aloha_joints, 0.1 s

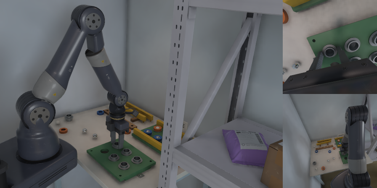R joints 25 39 115 0 27 -7, 358 -140 836, 0 0 -100, -31 -95 0, 46. Torso joints 515. Base. Camera -501 -753 1481, 81 47 -36, 52 -85 5
[0.440, 0.673, 2.002, -0.004, 0.463, -0.118, 0.42, 0.515, 0.000, 0.000, 0.000]

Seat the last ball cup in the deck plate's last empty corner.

[0.438, 0.659, 2.002, -0.004, 0.476, -0.117, 0.42, 0.515, 0.000, 0.000, 0.000]
